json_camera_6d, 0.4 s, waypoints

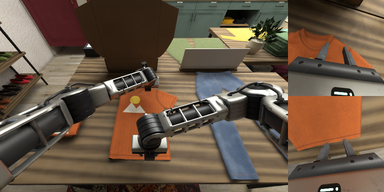R 18 221 457, 1 66 75, 100 -1 -1, 45. L 21 -59 702, 1 11 99, 100 -1 -1, 45. Base. Head 0 49. Camera 1340, 0 -66 -75
{"right": {"position": [0.018, 0.221, 0.457], "rotation": [-0.002, -0.752, 0.660, 1.000, -0.009, -0.008], "gripper": 0.045}, "left": {"position": [0.021, -0.059, 0.702], "rotation": [-0.004, -0.994, 0.112, 1.000, -0.006, -0.011], "gripper": 0.045}, "base": [0.000, 0.000, 0.000], "head": [-0.001, 0.848]}

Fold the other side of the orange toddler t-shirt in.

{"right": {"position": [0.031, 0.236, 0.476], "rotation": [-0.001, -0.753, 0.657, 1.000, -0.002, 0.000], "gripper": 0.046}, "left": {"position": [0.033, -0.043, 0.718], "rotation": [0.000, -0.994, 0.111, 1.000, -0.001, -0.005], "gripper": 0.045}, "base": [0.000, 0.000, 0.000], "head": [0.001, 0.848]}
